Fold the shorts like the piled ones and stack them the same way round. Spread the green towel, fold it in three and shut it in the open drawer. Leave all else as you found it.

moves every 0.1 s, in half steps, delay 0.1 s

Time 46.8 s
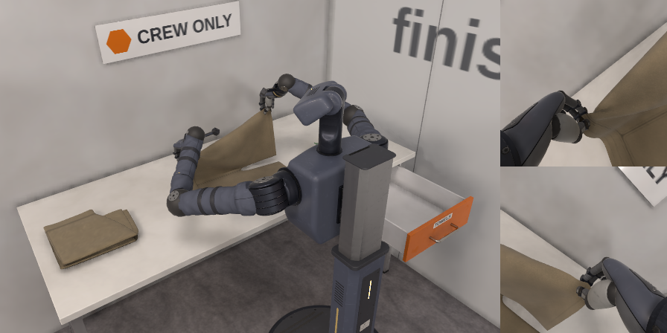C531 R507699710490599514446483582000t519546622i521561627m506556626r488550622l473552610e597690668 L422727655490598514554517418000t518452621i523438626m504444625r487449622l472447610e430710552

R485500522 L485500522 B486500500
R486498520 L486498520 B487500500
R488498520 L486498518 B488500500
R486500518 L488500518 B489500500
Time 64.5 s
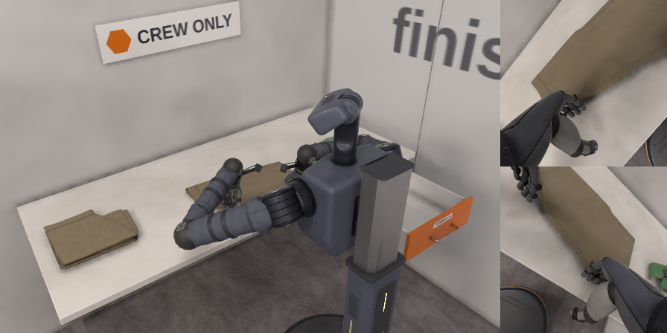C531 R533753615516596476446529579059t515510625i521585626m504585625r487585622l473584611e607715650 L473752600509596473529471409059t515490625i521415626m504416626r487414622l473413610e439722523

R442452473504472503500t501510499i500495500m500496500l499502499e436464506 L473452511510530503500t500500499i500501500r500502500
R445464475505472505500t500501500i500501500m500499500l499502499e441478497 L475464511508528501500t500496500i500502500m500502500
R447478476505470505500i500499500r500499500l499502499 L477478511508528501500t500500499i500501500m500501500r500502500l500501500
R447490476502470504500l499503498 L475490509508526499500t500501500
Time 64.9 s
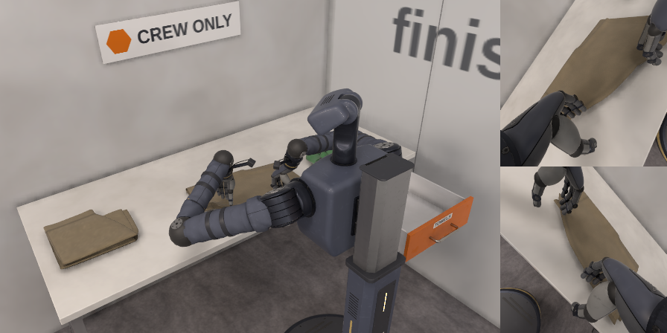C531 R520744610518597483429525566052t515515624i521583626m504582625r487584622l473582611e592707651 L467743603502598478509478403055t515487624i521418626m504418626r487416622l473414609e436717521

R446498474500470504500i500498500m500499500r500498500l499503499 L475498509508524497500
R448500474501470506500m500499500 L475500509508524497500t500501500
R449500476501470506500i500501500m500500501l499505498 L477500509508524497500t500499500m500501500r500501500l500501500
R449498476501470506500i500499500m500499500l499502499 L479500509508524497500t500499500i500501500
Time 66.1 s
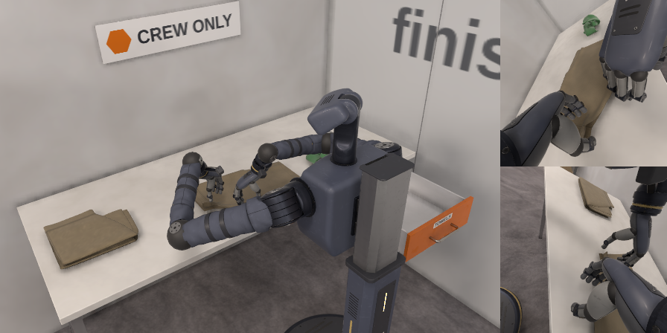C531 R487743595516599497402516508049t515516625i521580625m504580626r487581622l472583609e567707643 L453743609501600494457495410049t515485624i521421626m504420626r487420622l473418609e435716517

R455500477500472504500t500501500r500499500l500499500 L481500508506524497500t500502500r500501500l500501500
R455500477501472506500t500501500m500499500 L481498508508524497500t500501500
R457498477501470506500r500499500l500499500 L481498506508524497500t500499500i500501500m500501500r500501500l500501500
R459500477500470504500t500505500i500497500m500498500 L481500506508524497500t500499500
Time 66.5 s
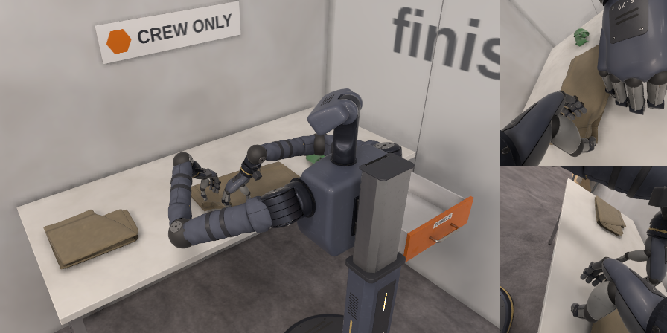C531 R476743589513599501402513483048t515515625i521579625m504579625r487579622l472581609e560705639 L448743612503600499439501421049t515485624i521422626m504421626r487421622l473419609e436717519

R459500477498470504500t500500499i501500500m500499500r500498500l500499500e472486481 L483500508506524497500r500501500l500501500
R459500477499470506500t500505500i500497500m500498500e470470484 L483500508506522497500m500501500l500501500
R461498481501472506500t500499500i501500500m500499500e472470483 L485500506506522497500
R476498487500484504500i500499500e482484488 L490500503504514500500
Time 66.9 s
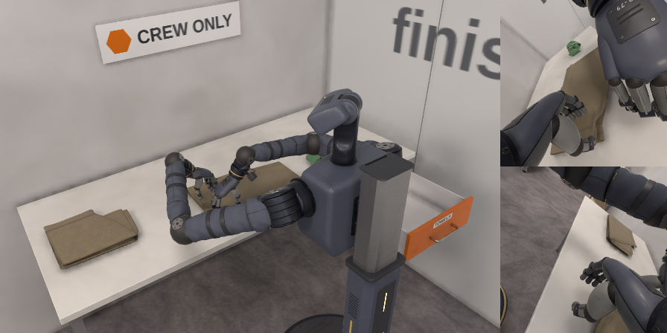C531 R467743584509600504408510461043t515519624i521577625m504577625r487578622l472580609e553702634 L444743614505600504426506433047t515484624i521422626m504422626r487422622l473420609e436717524

Ri500501500
hold
R502500502500500500500t500499500
hold
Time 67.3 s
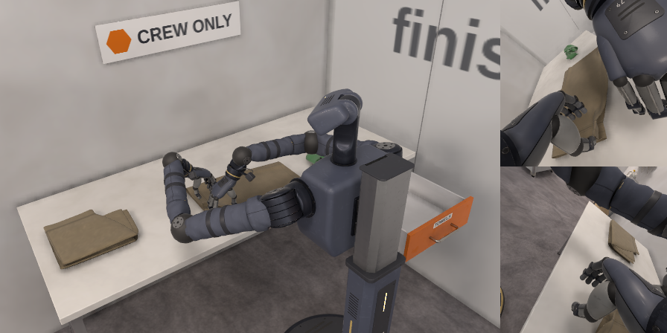C531 R464743583508600504410509457045t515517624i521577625m504577625r487578622l472580609e551700633 L443743614505600505423507437047t515484624i521422626m504423626r487422622l473420609e437717525

L498500498
B501500500
B508500500
B521500500
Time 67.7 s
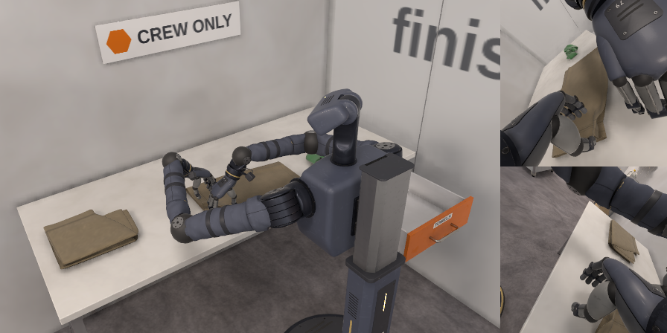C531 R464743584508600504410509457045t515517624i521577625m504577625r487578622l472580609e550700633 L443743614505600505423507436047t515484624i521422626m504423626r487422622l473420609e437717525

B536500500
B548500500
R497504506 B555500500
B556500500
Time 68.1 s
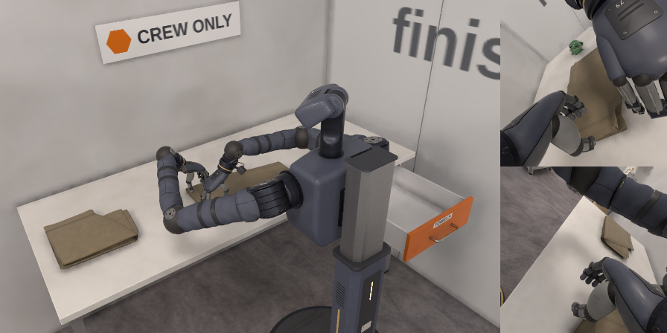C531 R455743598508600504410509457045t515517624i521577625m504577625r487578622l472580609e543700645 L433743628505600505423507436047t515484624i521422626m504423626r487422622l473420609e429717537

L502498500 B553500500
B546500500
B534500500
B520500500
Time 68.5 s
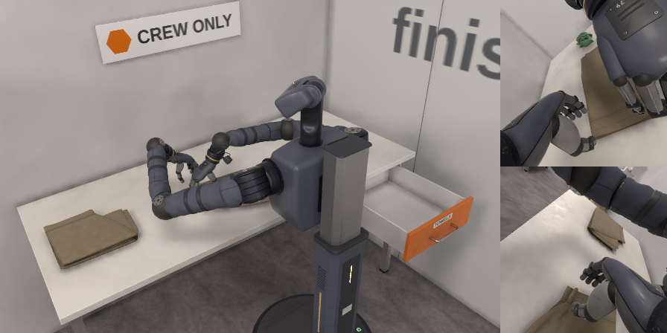C531 R442743616508600504410509457045t515517624i521577625m504577625r487578622l472580609e530700664 L421743647506600504423507436047t515484624i521422626m504423626r487422622l473420609e416717556

hold
hold
hold
hold
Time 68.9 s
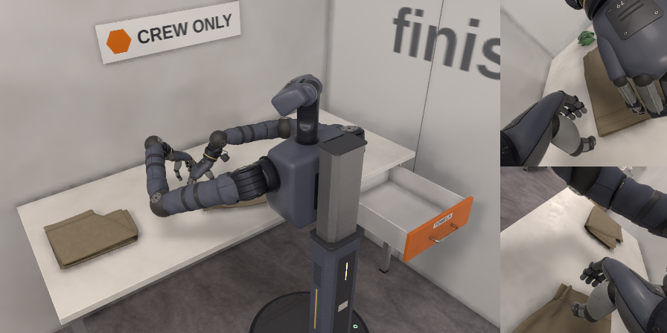C531 R441743618508600504410509457045t515517624i521577625m504577625r487578622l472580609e527700668 L419742649505600505423507436047t515484624i521422626m504423626r487422622l473420609e413717561

hold
hold
hold
R498512500500498500500e498492500 L503512494500502500500
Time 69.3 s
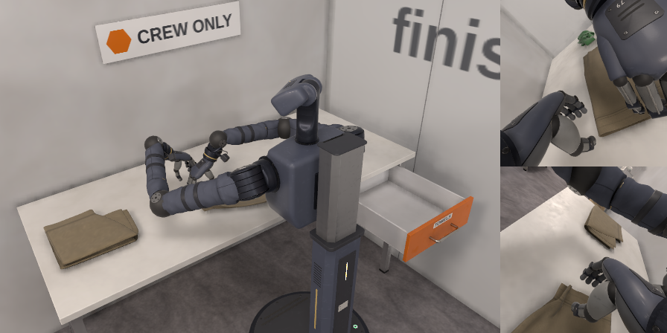C531 R441743619508600504410509457045t515517624i521577625m504577625r487578622l472580609e527700668 L419743649505600505423507436047t515484624i521422626m504423626r487422622l473420609e413717561

R493526505e498488500 L505526491
R491530505500498500500e498496498 L503532492500504500500
R492528503500496500500e500512496 L503530492502504500500
R494530503500496500500e497516494 L505530491502504498500
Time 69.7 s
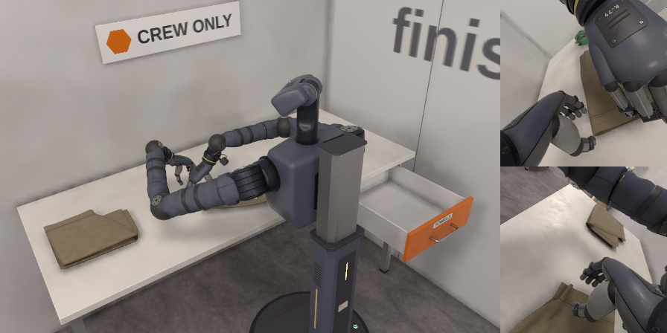C531 R439748619508600504411509455045t515517624i521577625m504577625r487578622l472580609e527699668 L420748647506600505422507438047t515484624i521422626m504423626r487422622l473420609e413718559

R496528502e500516496 L503530494
R496530502500498500500 L502530496500502500500
R498532502500496500500 L502530498500504500500
R500530500 L502530500
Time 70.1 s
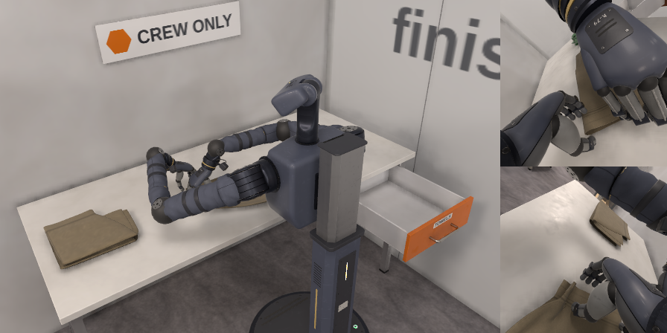C531 R438755620508600504412509453045t515517624i521577625m504577625r487578622l472580609e526702666 L421755646506600505420508440047t515484624i521422626m504423626r487422622l473420609e414721557

R500528500 L500530500
R500520500 L500522500
R500514500e504516498 L500512500
R500508500e504516498 L500508500
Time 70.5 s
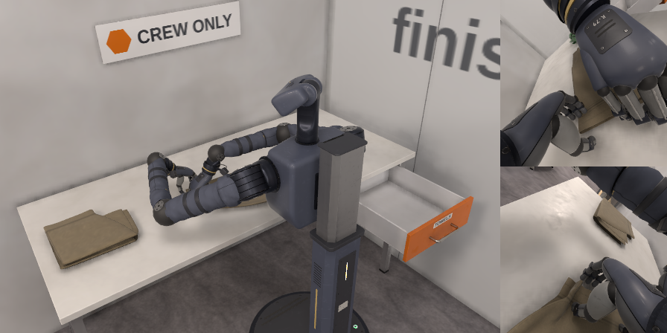C531 R438760620508600504412509452045t515517624i521577625m504577625r487578622l472580609e526706666 L421760646507600505420509441046t515484624i521422626m504423625r487422622l473420609e415724557

R500506500 L500510500
R500506502500500500500 Lm500499500
hold
hold
Rt500503500i500499500m500499500r500494500l500493500 Lt500498500i500502500m500500501r500506500l500506500
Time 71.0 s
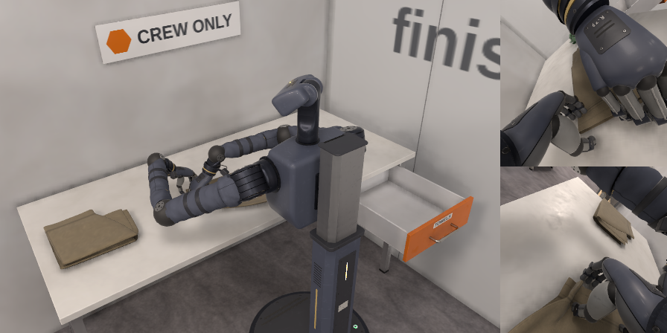C531 R438761620507600504412508453045t515516624i521577625m504577625r487578622l472580609e527708665 L421760646507600506420509441046t515484624i521423626m504423625r487422622l473420609e416724557

Rt501510499i500496500m500498500 Lt501489499i500506499m500502500
Rt501517497i500492499m500496499 Lt501479496i500511498m500505499
R502506502t502519496i500489499m500494499r500498500l500498500 Lt502476494i500514497m500507499r500503500l500503500
Rt501516497i500490499m500494499r500497500l500497500 Lt501488497i500509499r500505500l500504500
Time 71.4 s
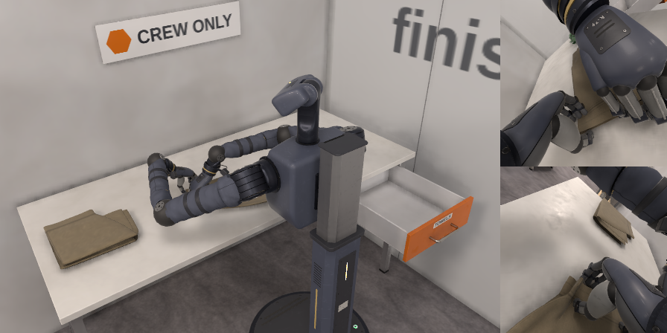C531 R438761620507600504412508453031t515526623i521572625m504574625r487572622l472573609e527708665 L421761646507600506420509441026t516469622i521429624m504427624r487427622l473426609e416724557

Rt501508499i500495500r500495500l500496500 Lt499514503i500496501m500498502r500499500l500498500
Rt500503500m500497500l500496500 Lt498516505i500494503m500498503r500499500l500499500
R498504498t500499501i499500500m500499501r500498500l500499500 Li500494502
Rt500495501i500501500r500501500 Lt500502501i500499501m500501501r500502500l500503500
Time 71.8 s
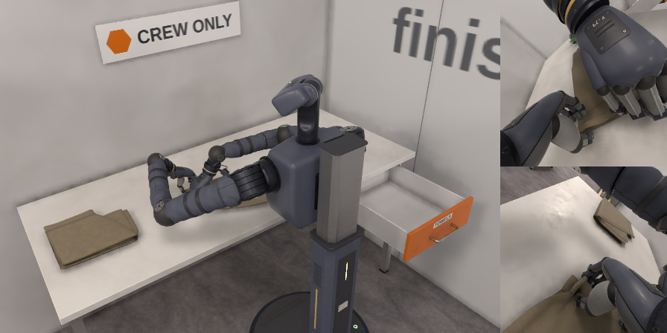C531 R439761620508600504412509453019t515533622i521566625m504569624r487568622l472569609e527708665 L421760646507600506420509441031t515476624i521430625m504429625r487428622l473426609e416724557

Rt500493502i500502501l500502500 Lt500499500i500501500
Rt500495501r500499500l500499500 Lt500496500i500503500m500503500r500504500l500504500
Rt500502500i500498500m500499500r500495500l500496500 Lt500493499i500504499m500502500r500506500l500506500
Rt501511498i500495499m500497499 Lt500498500i500502500m500502500r500502500l500502500
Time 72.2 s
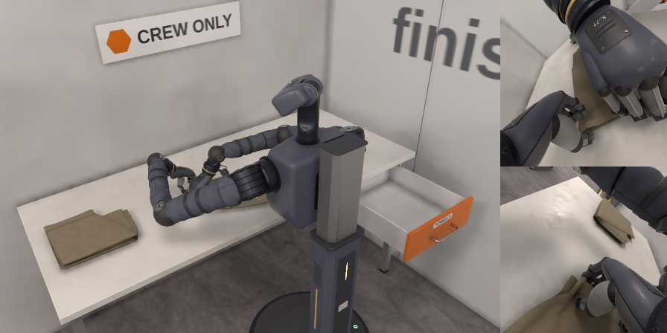C531 R438761620507600504412509453024t515529623i521567625m504569625r487568622l472570609e526708665 L421760646507600506420509441029t515475624i521431626m504431625r487431622l472429609e416724557

Rt501514497i500493498m500496499 Lt501493499i500505499m500502500r500505500l500504500
Rt502515496i500492498m500495499r500498499l501498500 Lt501489497i500508498m500503499l500503500
Rt502518494i500491498m500494499r500497499l501497500 L498508498t502479493i500513497m500506499l500504500
Rt503519493i499490497m500494498 Lt503474489i499516495m500508498r500502500
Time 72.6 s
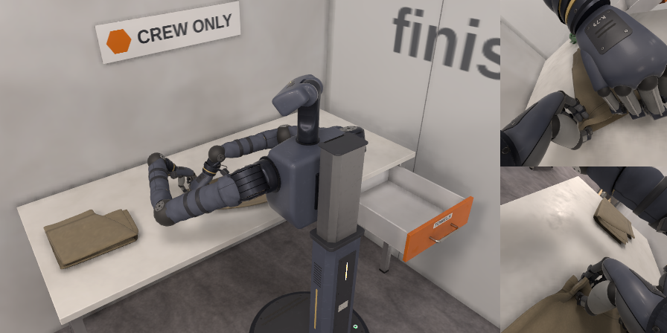C531 R439761620508600504412509453012t515537622i521563624m504565624r487564622l472565609e527708665 L421760646507600506420509441014t516464622i521437624m504435624r487437622l472435609e416724557

Rt503520492i499488496m500494498r500497500l500498500 Lt503477489i499516495m500508498r500502500l500502500
Rt503521490i499486495m500493498r500497500l500498500 Lt503480489i499515494m500507498r500503500l500503500
Rt504523488i500484494m500492497l500498500 Li500516494m500506498r500504500l500503500
Rt504527486i500481493m501490497 Lt503477487i500518493m500506498l500503500
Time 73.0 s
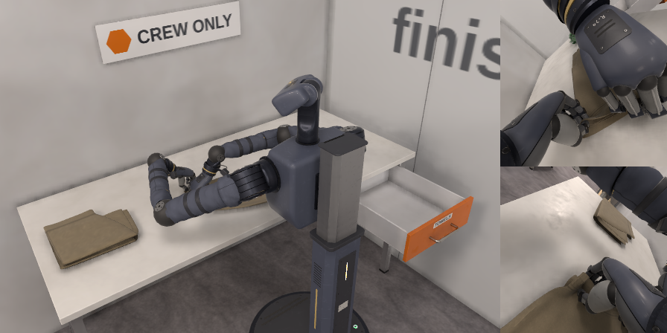C531 R438761620507600504412509453005t515543620i520562625m504563625r487561622l473563609e527708665 L421761646507600506420509441000t516454619i520441624m504442622r487440622l472438609e416724557

Rt505529484i499478492m501489496r500498500l500498500 Lt503478488m500505499r500503499l500503500
Rt505529483i499477491m501489495 Lt503475486i499520492m500505499
Rt505529483i499475490m500488495r500497500l500498500 Lt503473484i498522491m500506498r500502500l500502500
Rt505529482m500487494r500497500l500498500 Li497523491m500507498r500502500l500502500
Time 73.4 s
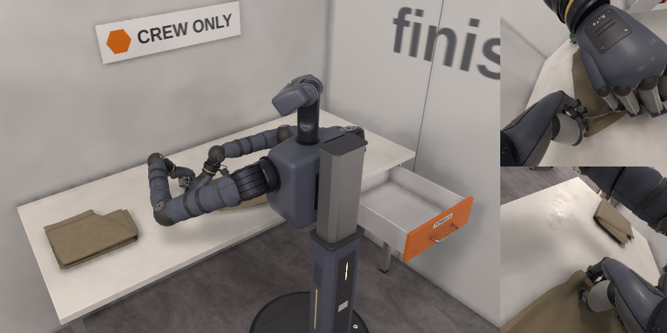C531 R438761620507600504412508453002t516546620i524563625m504562625r487559622l473561609e527708665 L421760646507600506420509441000t518452619i524442624m504445622r487443621l472442609e416724557

Rt504529482r500497500l500498500 Lt503473484m501507498r500503500l500503500
Rt505530482m501486495r500497500l500498500 Lt504473483i497524490m501507498r500503500
Lt505472482i501525489m501508497l501502500
Rr501497499l500498500 Lr500502500l501502500
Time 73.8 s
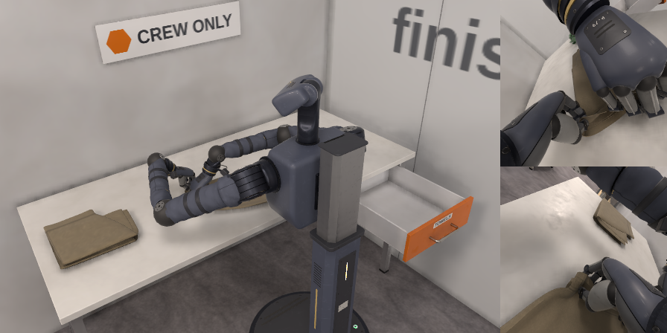C531 R438760620507600504412508453000t516547620i529559625m503562626r487557622l472558610e527708665 L421760646507600506420509441000t516451620i519442625m504446623r487447622l472445609e416724557

Rt505531481i491479491m501485494r501497499l500498500 Lt505471481
Ri491478491 Li500525488m500508496l500501500
Rr500497499l500498500
Ri493476489r500497500
Rt508531481i498474488m503483493r500497500
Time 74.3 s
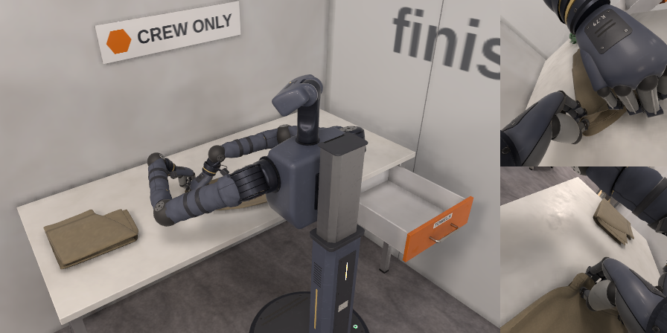C531 R438760620507600504412508452000t512548620i522560626m502562627r487556622l472556610e527708665 L421760646507600506420509441000t517451620i521442625m503446623r487448622l473446609e416724557

Rm503483492 Lr500501500
R502506502i497474488r500497499 L500506498
R502496504l501499500 L500496500
R502486504t509531480i498473488 L500486500
R502478502m503482492 L502478502
